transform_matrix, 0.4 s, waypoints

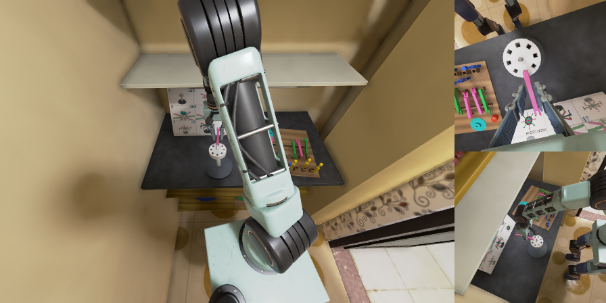R 521 47 185, 0 -1 -100, 21 98 -1, 23. Camera -8 119 753, 59 -13 -80, -22 -98 0
matrix: -0.977 0.215 0.002 0.521 0.215 0.977 -0.008 0.047 -0.003 -0.007 -1.000 0.185; gripper: 0.023

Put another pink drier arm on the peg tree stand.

matrix: -0.977 0.215 0.002 0.515 0.215 0.977 -0.008 0.019 -0.004 -0.007 -1.000 0.216
